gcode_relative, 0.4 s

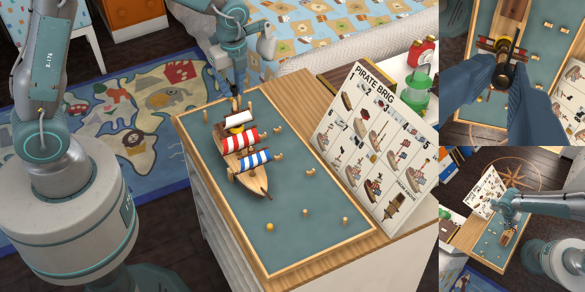R 518 131 321, 0 5 -100, 96 29 1, 19. Base. Camera 425 -875 1152, 2 70 -72, 99 -13 -10

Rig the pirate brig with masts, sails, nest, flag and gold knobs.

G91 G1 X-1.3 Y0.0 Z-20.1 A0.4 B0.5 C0.0 S0.4
